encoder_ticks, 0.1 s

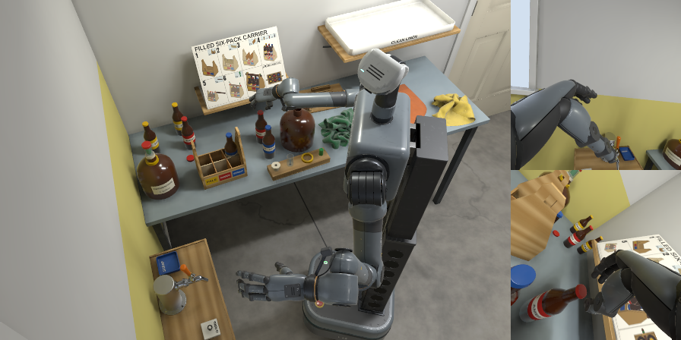R joints -9 46 -5 105 15 -42 14, 555 -459 232, 25 -29 -92, 97 12 22, 42, tips 17 17 123, 26 76 124, 6 76 124, -13 40 67. L joints -11 19 79 141 83 -87 32, 312 513 554, 70 -46 -55, -69 -64 -34, 96, tips 17 13 122, 29 -106 123, 6 -107 125, -18 -107 121. Torso joints 855. Base. Camera 154 973 1565, 19 -61 -77, -97 -24 -6
1949,2566,1987,3246,2220,1568,2207,42,17,17,123,26,76,124,6,76,124,-13,40,67,1925,2261,2950,3653,2987,1057,2407,96,17,13,122,29,-106,123,6,-107,125,-18,-107,121,855,0,0,2048

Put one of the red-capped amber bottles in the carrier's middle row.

1948,2542,1978,3231,2194,1581,2214,33,17,22,123,26,72,124,6,70,124,-13,40,66,1925,2262,2950,3653,2987,1057,2407,96,17,13,122,29,-106,124,6,-107,125,-18,-107,121,854,0,0,2048
